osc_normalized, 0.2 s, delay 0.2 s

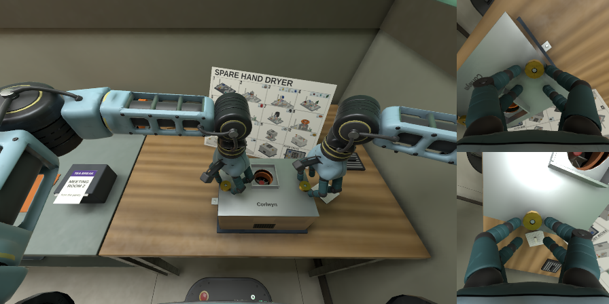R 377 -226 960, -1 0 -100, 95 31 -1, 35, tips 18 -25 131, 19 25 131, -19 25 131, -19 -26 131. L 383 -5 960, 0 0 -100, 64 77 0, 35, tips 19 26 131, 19 -26 131, -19 -25 131, -19 25 131. Base. Camera 130 -1 1393, 63 1 -78, 1 -100 0

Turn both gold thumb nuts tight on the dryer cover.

[0.002, 0.004, 0.002, 0.000, 0.002, 0.035, 0.38, 0.000, 0.000, 0.000, 0.000, 0.000, 0.000, 0.000, 0.000, 0.000, 0.000, 0.000, 0.000, -0.003, 0.007, 0.000, 0.001, 0.000, 0.045, 0.36, 0.000, 0.000, 0.000, 0.000, 0.000, 0.000, 0.000, 0.000, 0.000, 0.000, 0.000, 0.000, 0.000, 0.000, 0.000]
